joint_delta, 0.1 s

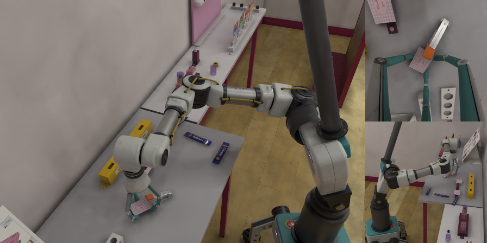R joints 121 6 -86 79 99 -97 -44, 704 100 17, 1 -1 -100, -47 88 -1, 57, tips 0 -45 200, 26 15 200, -26 15 200. Torso joints 109. Base. Camera 550 690 947, 1 -74 -68, -100 3 -4

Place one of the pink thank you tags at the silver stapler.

R501547499594513507547499t500500500i500500500m500500500
